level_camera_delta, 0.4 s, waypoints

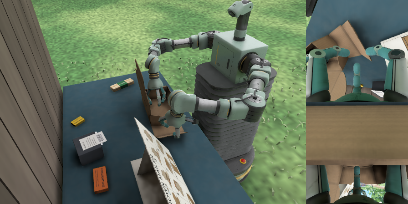R 0 819 1065, 10 91 -40, 95 -20 -24, 68, tips 0 -42 144, 36 21 145, -37 21 145. L 70 756 776, -8 94 33, 22 33 -92, 42, tips 0 31 135, 24 -14 132, -24 -14 132. Base. Camera 853, -2 61 79, 100 3 0

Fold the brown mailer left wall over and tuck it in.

R500515500500500500501t500500500i500500500m500500500 L500551504502499501496t500496497i499501500m501501501 B500500500
